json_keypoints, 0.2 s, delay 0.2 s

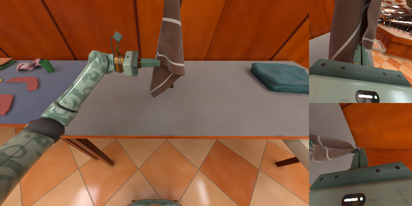R 616 -59 1275, 86 -12 -50, 49 -8 87, 2. L 597 -10 1029, 7 -100 -2, -100 -7 -1, 2. Base. Head 0 48. Camera 215 0 1220, 67 0 -74, 0 -100 0
{"right": {"points": [513.0, -44.6, 1335.2, 610.5, -57.9, 1265.6, 621.3, -59.7, 1284.6]}, "left": {"points": [589.3, 109.6, 1031.3, 586.5, -10.9, 1028.5, 608.3, -9.4, 1028.7]}, "base": [0.0, 0.0, 0.000], "head": [-0.001, 0.835]}

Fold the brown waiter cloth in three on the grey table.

{"right": {"points": [519.9, -51.3, 1332.2, 617.4, -63.3, 1262.4, 628.4, -64.9, 1281.5]}, "left": {"points": [584.3, 125.0, 1064.2, 588.1, 5.7, 1047.6, 611.7, 8.5, 1049.5]}, "base": [0.2, 0.2, 0.000]}
